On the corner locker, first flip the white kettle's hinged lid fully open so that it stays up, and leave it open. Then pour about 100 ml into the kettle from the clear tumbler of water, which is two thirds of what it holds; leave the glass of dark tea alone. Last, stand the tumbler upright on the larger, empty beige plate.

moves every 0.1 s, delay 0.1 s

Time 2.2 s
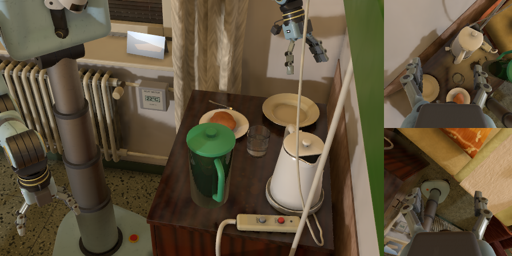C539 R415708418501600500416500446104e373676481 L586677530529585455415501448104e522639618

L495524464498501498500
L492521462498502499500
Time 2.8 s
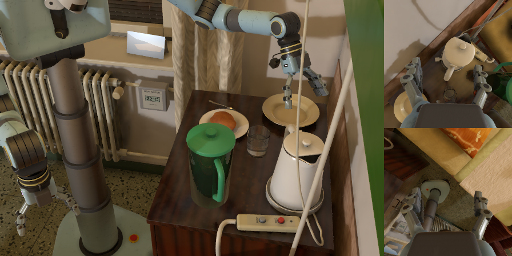C539 R415708418500600500416500446104e374676481 L582691507528582451413500450104e514661594

L489505476500502499500
L491503482
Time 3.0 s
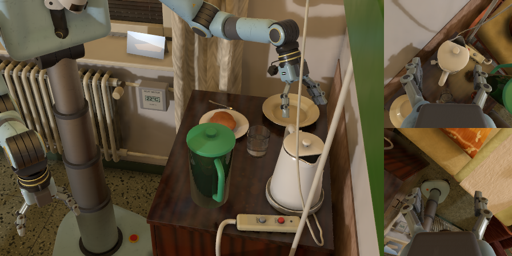C539 R415708418500600500416500446104e374676481 L579693500527582450412500452104e512663587

L494502489499501500500
hold
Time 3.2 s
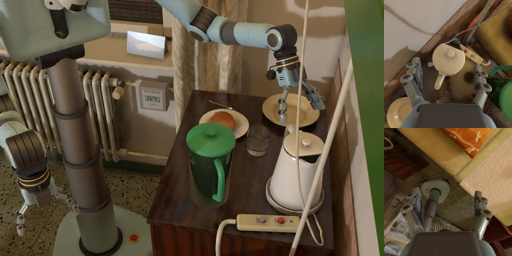C539 R415708418500600500416500446104e374676481 L577694496527582450412501453104e511665583

hold
L500499501
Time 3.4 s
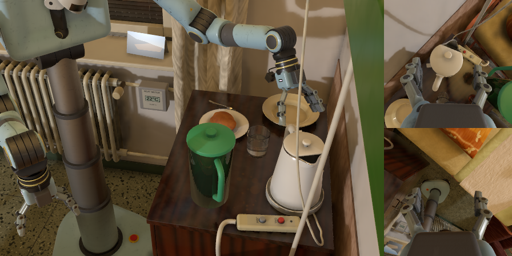C539 R415708418501600500416501446104e374676481 L577694495527582449412500453104e510665582

hold
hold
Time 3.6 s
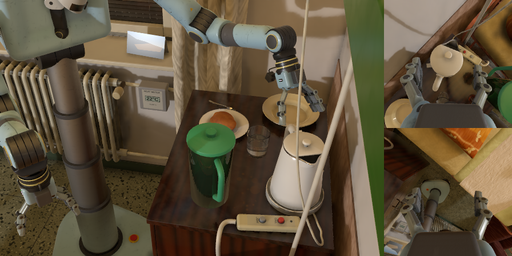C539 R415708418501600500416501446104e374676481 L577694495527582449412500453104e510665582

L499498500
hold
hold
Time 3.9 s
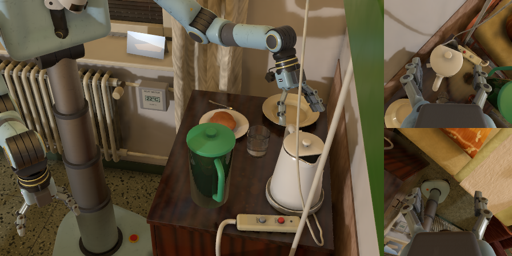C539 R415708418501600500416501446104e373676481 L577694495527582449412500453104e510665582

L500501500500500500460
L502505496500500500460
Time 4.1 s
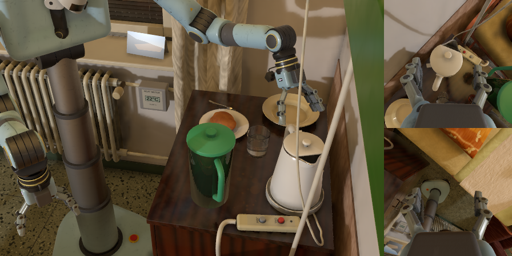C539 R415708418501600500416501446104e373676481 L577694495527582449412500453104e510665582

L504511492500500500460
L506516488500500500460
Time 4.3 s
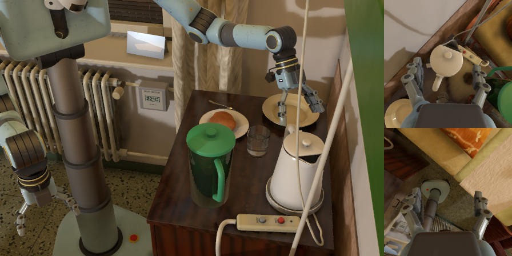C539 R415708418501600500416501446104e373676481 L577695494527582449412500453096e510665581

L507520486500500500460
L506520486
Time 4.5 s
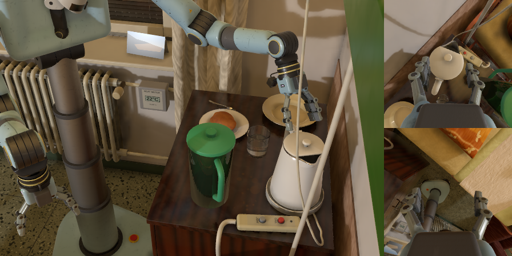C539 R415708418501600500416500446104e373676481 L578698492526582449411500453070e509665578

L505518488
L504513491
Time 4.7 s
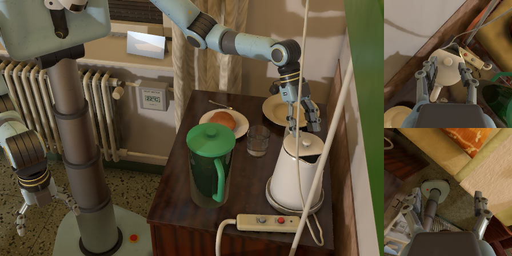C539 R415708418501600500416500446104e374676481 L580703488526582449411499454044e509665573

L503510494
hold
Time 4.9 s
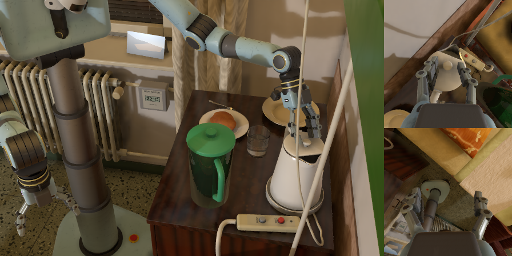C539 R415708418501600500416500446104e374676481 L581706486526582449411499454044e508665570

L500501499
hold
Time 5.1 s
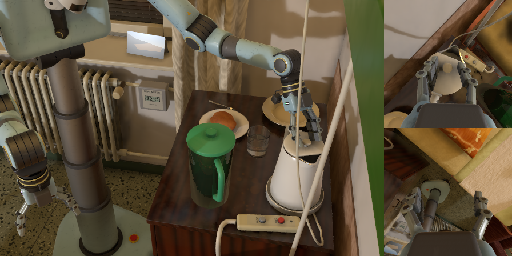C539 R415708418501600500416501446104e374676481 L581707485526582449411500454044e508665569

L499500501500500500469
hold
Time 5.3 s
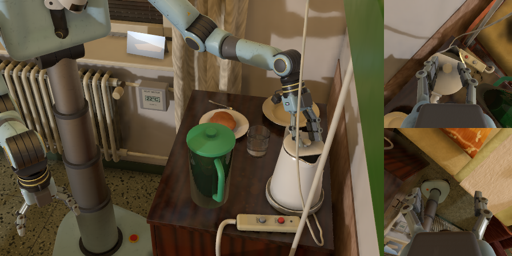C539 R415708418501600500416501446104e373676481 L581707485527582449411500453044e508665569

hold
L500499500
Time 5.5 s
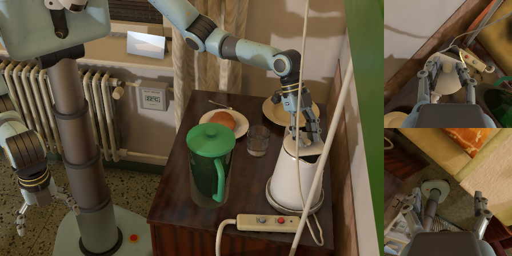C539 R415708418501600500416501446104e373676481 L581707485527582449411500453025e508665569

hold
hold
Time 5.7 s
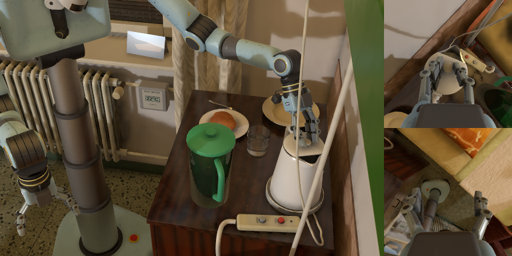C539 R415708418500600500416500446104e373676481 L581708485527582449411500453024e508665569

hold
hold
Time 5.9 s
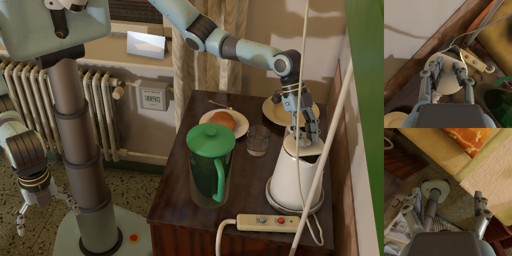C539 R415708418501600500416500446104e374676481 L581708485527582449412500453023e508665569

L499494502496500501500
L499488505491500502500
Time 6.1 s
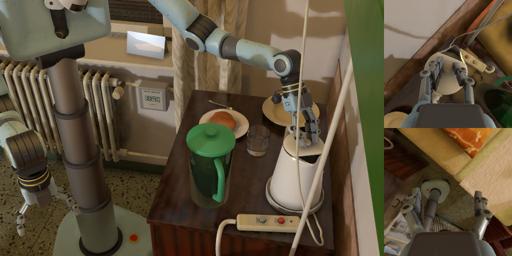C539 R415708418500600500416500446104e374676481 L581708485527582449412500453023e508665569

L499481509487501503500
L498476512484502503500
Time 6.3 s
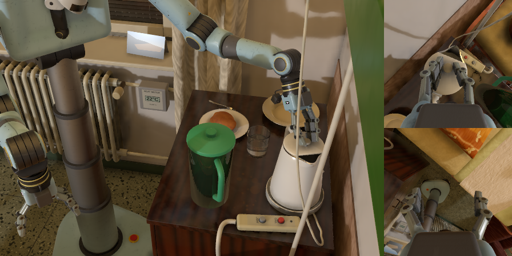C539 R415708418500600500416501446104e373676481 L581705486525578442411494454024e509665576

L498481515483502503500
L497484516483503503500
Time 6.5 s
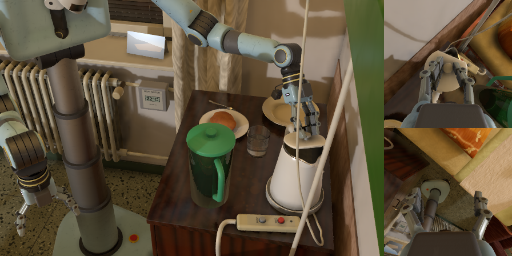C539 R415708418501600500416501446104e373676481 L581701488523573435411488456024e510665580

L496486518484504503500
L496488520484504502500
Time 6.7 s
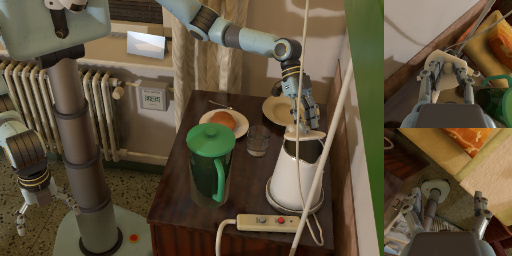C539 R415708418501600500416501446104e373676481 L581697493519562424411479461023e511664592

L495490521484505502500
L495493522485506501500
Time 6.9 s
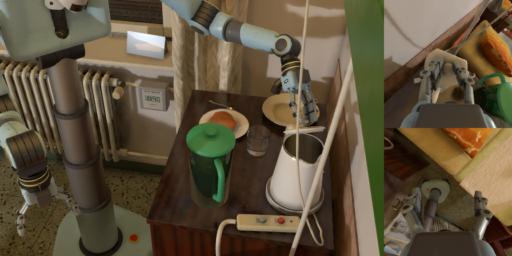C539 R415708418501600500416501446104e373676481 L580696496516555418410474465023e512663596

L495496522485506501500
L496498520486506500500
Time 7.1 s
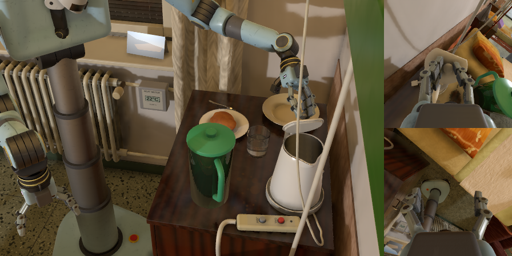C539 R415708418501600500416501446104e373676481 L579694501513545412409470472023e512662602

L496500516489505500500
L496501512492504499500
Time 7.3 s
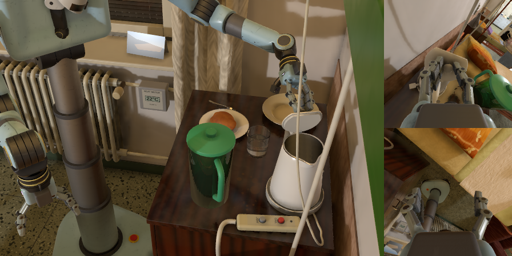C539 R415708418501600500416501446104e373676481 L579694505509535407408467479023e511661606

L497500506
hold
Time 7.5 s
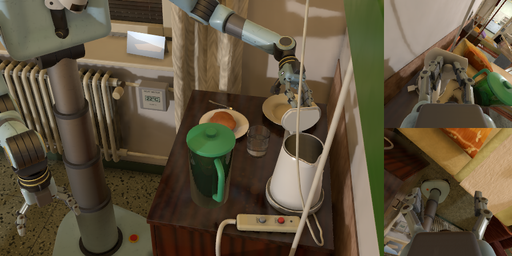C539 R415708418501600500416501446104e373676481 L579694508507528404407466483023e511661608

hold
hold
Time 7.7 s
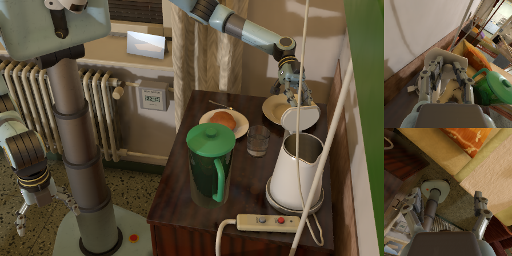C539 R415708418501600500416501446104e373676481 L578694508507528404407466484023e511661608

L498500501500501500525
hold
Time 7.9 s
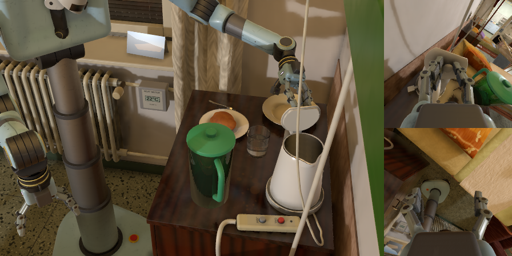C539 R415708418501600500416501446104e373676481 L579694508507528404407466484023e511661608

hold
hold
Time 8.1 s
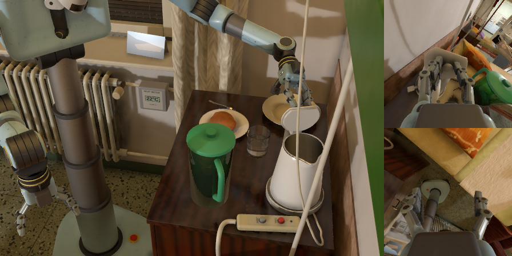C539 R415708418501600500416501446104e374676481 L578694508506528404407466484031e511661608

hold
hold
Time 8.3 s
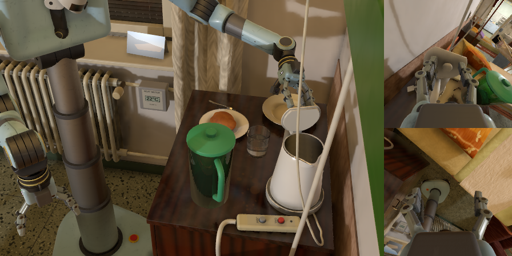C539 R415708418501600500416501446104e374676481 L578694508506528404407466484048e511661608

L500499502
L498499512502498501500
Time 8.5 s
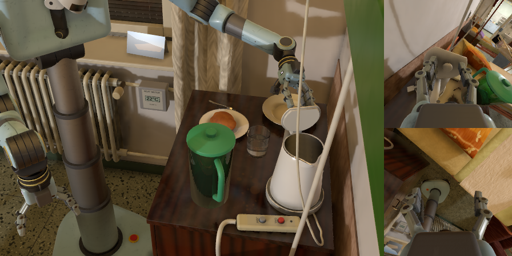C539 R415708418501600500416501446104e374676481 L578694508506528404407466484048e511661608

L496500522505496501500
L494506522509494501500
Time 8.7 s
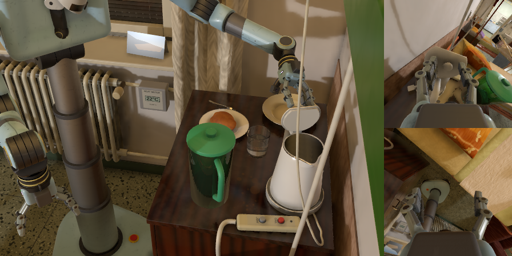C539 R415708418501600500416501446104e373676481 L578694510507529405408466483048e511660610

L494512516512492501540
L493516508513490500540
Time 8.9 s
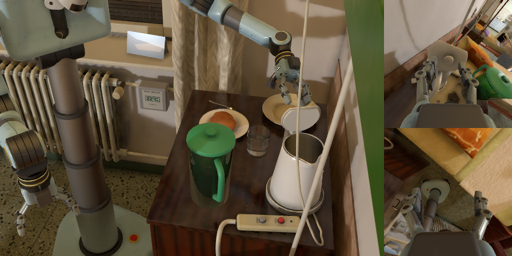C539 R415708418501600500416501446104e374676481 L577695515511535407409467477048e511657617

L494516503512490499540
L494515501510491499540
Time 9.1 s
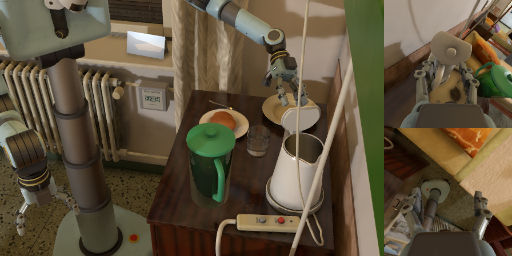C539 R415708418501600500416501446104e373676481 L576699517517544412411469467056e510655622

L494515502509492499535
L494515502508492499500
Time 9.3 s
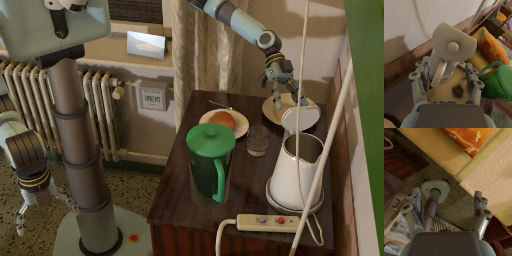C539 R415708418501600500416501446104e373676481 L575702518524550417413473459082e509656623

L494514502506492498500
L492515503506492498500
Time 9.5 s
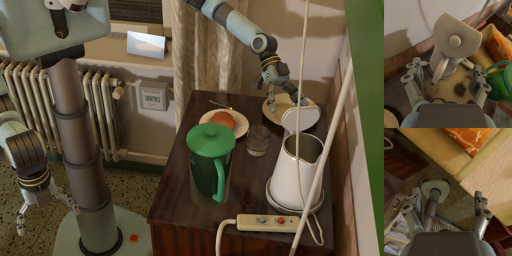C539 R415708418501600500416501446104e374676481 L573706518530556423416477451104e506658623

L491516504506491499500
L490516505505490499500
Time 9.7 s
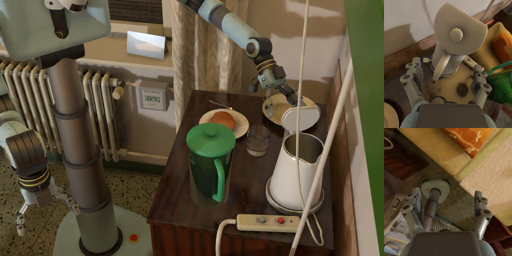C539 R415708418501600500416501446104e374676481 L571709519536558427419481445104e504661623

L488517507504489499500
L486518509503488499500
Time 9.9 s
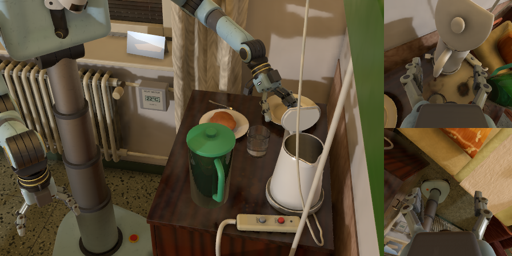C539 R415708418501600500416501446104e374676481 L570712519540560431422483440104e502662623

L485519510502487499500
L483520512503486499500
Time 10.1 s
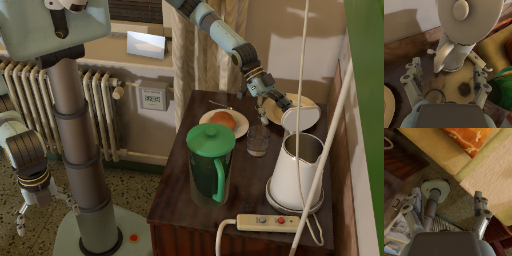C539 R415708418501600500416501446104e374676481 L566717522548561437429485431104e496667624

L481520514503484499500
L480520515504483499500
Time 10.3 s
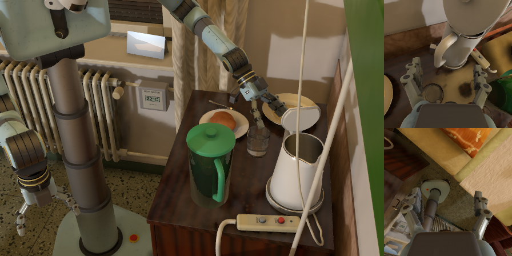C539 R415708418500600500416500446104e374676481 L562721524554562444437487424104e490671624

L479519516504482500500
L479518516504482500500
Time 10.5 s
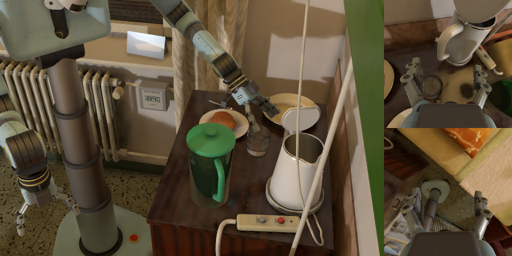C539 R415708418500600500416500446104e374676481 L559724527560563451444489418104e487674623

L479517516505482499500
L479518517505482500500
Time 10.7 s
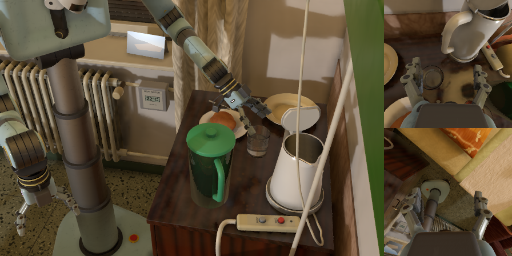C539 R415708418501600500416500446104e374676481 L555728530566565461456491411104e479678622

L479517517505482500500
L480517516504483500500
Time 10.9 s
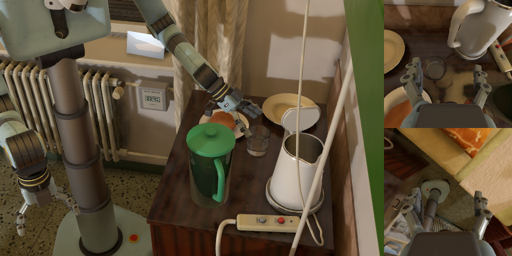C539 R415708418501600500416500446104e374676481 L550732534570566472468494405104e472682619

L481515515504484500500
L484512512503488500500
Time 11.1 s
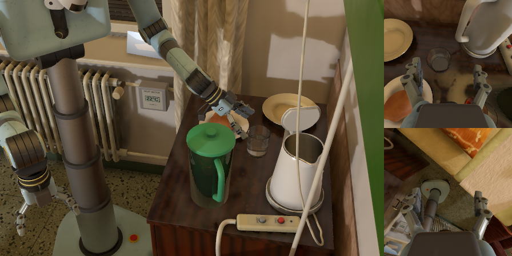C539 R415708418501600500416500446104e374676481 L546736538573566484481497402104e465685615

L488509509502491500500
L493505505
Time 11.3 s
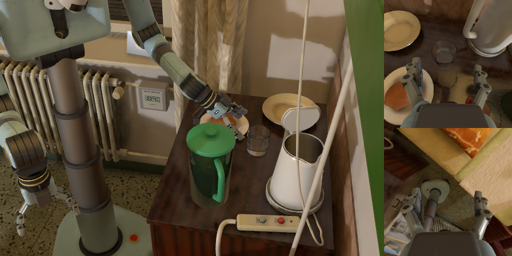C539 R415708418501600500416501446104e374676481 L542738540574566492490499400104e460687612

hold
L500500501
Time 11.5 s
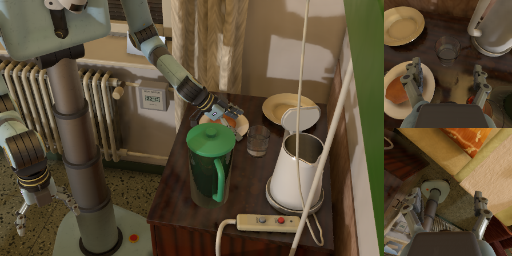C539 R415708418501600500416501446104e374676481 L541740542574567496494500400104e458688611

hold
hold
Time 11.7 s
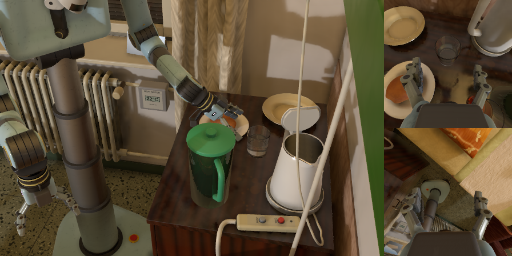C539 R415708418501600500416501446104e374676481 L541740542574567496494500400104e458688611

hold
L506504500
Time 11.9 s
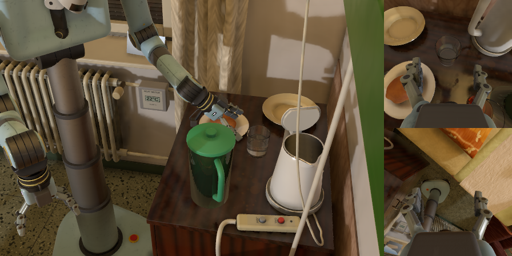C539 R415708418501600500416501446104e373676481 L541740542574567496494500400104e458687611

L512510500
L518516500
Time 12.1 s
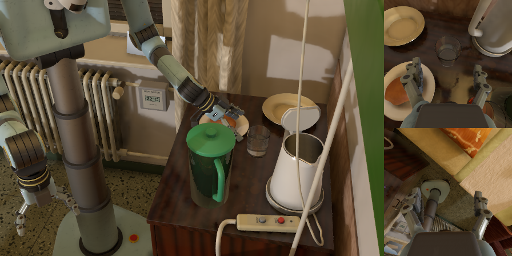C539 R415708418501600500416501446104e373676481 L542741542574567496494500400104e458687611

L521519500
L523521500
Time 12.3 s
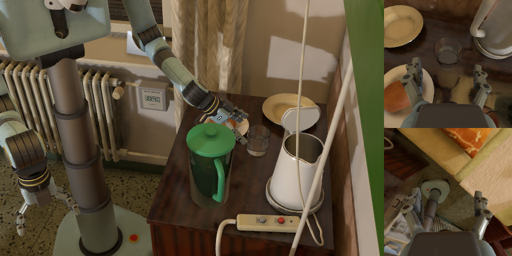C539 R415708418501600500416501446104e373676481 L548746542574567496494500400104e463688608

L522520500
L519518500
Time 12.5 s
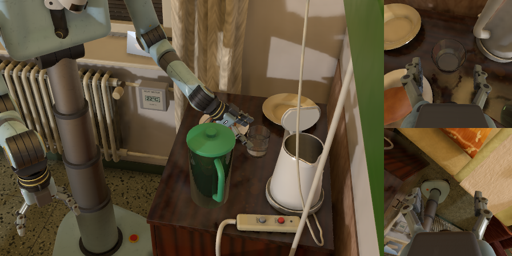C539 R415708418501600500416501446104e373676481 L552750541575567496494500400104e465688607

L516515500
L513511500
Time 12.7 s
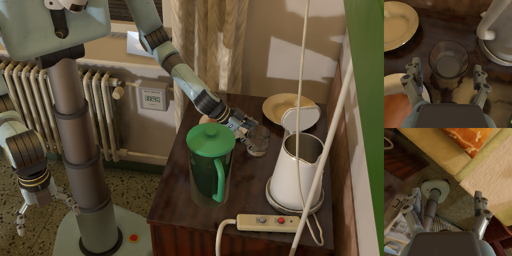C539 R415708418501600500416501446104e373676481 L556754541574567496494500400104e468688604

L510507500
L505504500
